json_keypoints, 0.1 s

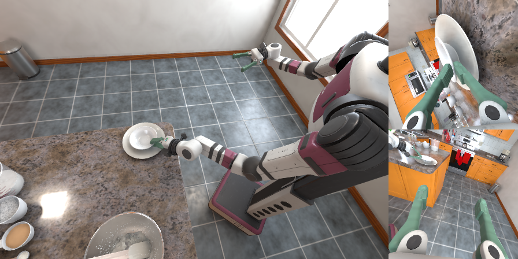R 479 -312 183, 62 75 -24, 77 -64 2, 100. L 587 294 47, 87 8 -49, -49 -7 -87, 2. Camera 277 556 761, 23 -50 -83, -84 -54 9
{"right": {"points": [404.6, -401.6, 211.9, 433.0, -274.0, 181.7, 525.5, -350.4, 184.1]}, "left": {"points": [483.3, 284.3, 106.5, 581.7, 293.1, 37.5, 592.6, 294.7, 56.8]}}

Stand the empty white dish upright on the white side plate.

{"right": {"points": [404.7, -401.4, 211.9, 433.0, -273.8, 181.8, 525.6, -350.2, 184.1]}, "left": {"points": [482.9, 284.1, 102.7, 581.5, 293.0, 34.1, 591.4, 294.4, 51.5]}}
